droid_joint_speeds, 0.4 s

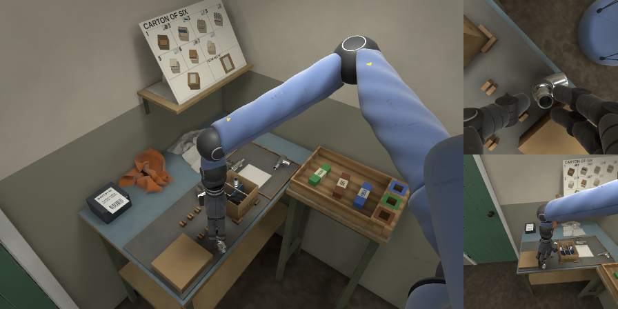R joints 102 33 -120 112 -64 5 21, 671 -136 102, -6 4 -100, -83 55 7, 27, tips 0 -25 177, 15 24 178, -15 24 178. Torso joints 749. Base. Camera 147 193 988, 60 -45 -67, -60 -80 0

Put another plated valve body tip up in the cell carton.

[-0.01, 0.00, 0.00, -0.01, 0.00, -0.01, 0.00, 0.84, 0.000, 0.007, -0.001, 0.000, -0.007, 0.000, 0.000, -0.008, 0.000, 0.000, 0.000, 0.000, 0.000]
